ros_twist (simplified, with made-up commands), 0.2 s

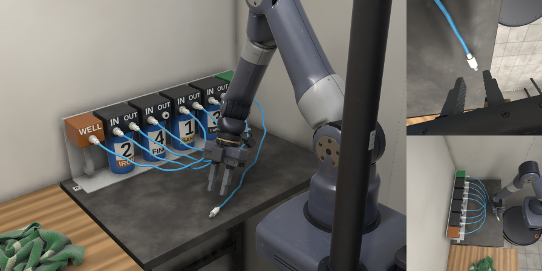R 399 74 873, -12 41 -91, -96 -27 1, 29. Base. Camera -456 759 1557, 72 -54 -43, -62 -79 -4

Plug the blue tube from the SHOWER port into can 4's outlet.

twist: {linear: {x: -0.002, y: 0.006, z: -0.043}, angular: {x: 0.00, y: 0.00, z: 0.09}}
gripper: {position: 0.029}
cmd_vel: {linear: {x: 0.000, y: 0.000}, angular: {z: 0.00}}
